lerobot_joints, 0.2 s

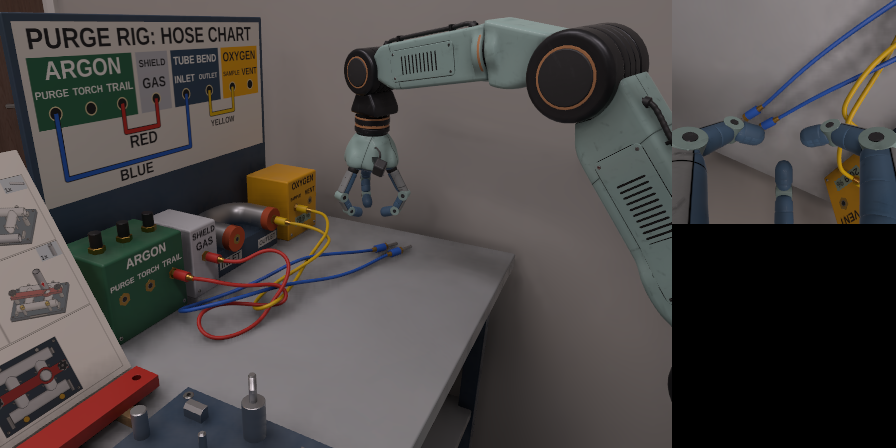R joints 22 18 70 2 78 -25, 516 -197 92, 2 -6 -100, 100 6 1, 38, tips 0 -29 133, 22 13 133, -23 13 132. Torso joints 82. Base. Camera 142 628 419, 44 -82 -36, -88 -48 2
{"j1.pos": 21.5, "j2.pos": 18.2, "j3.pos": 69.9, "j4.pos": 2.0, "j5.pos": 77.6, "j6.pos": -25.0, "grip.pos": 27, "thumb_x.pos": 0.0, "thumb_y.pos": -29.3, "thumb_z.pos": 133.0, "index_x.pos": 22.4, "index_y.pos": 13.0, "index_z.pos": 132.5, "middle_x.pos": -22.5, "middle_y.pos": 12.8, "middle_z.pos": 132.4, "t1.pos": 82.5, "forward.pos": 0.0, "left.pos": 0.0, "turn_left.pos": 0.0}

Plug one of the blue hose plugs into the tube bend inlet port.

{"j1.pos": 23.1, "j2.pos": 19.4, "j3.pos": 68.8, "j4.pos": 3.2, "j5.pos": 78.7, "j6.pos": -18.8, "grip.pos": 24, "thumb_x.pos": 0.0, "thumb_y.pos": -26.8, "thumb_z.pos": 132.0, "index_x.pos": 21.5, "index_y.pos": 12.5, "index_z.pos": 132.1, "middle_x.pos": -21.7, "middle_y.pos": 12.4, "middle_z.pos": 132.0, "t1.pos": 82.5, "forward.pos": 0.1, "left.pos": 0.0, "turn_left.pos": 0.0}
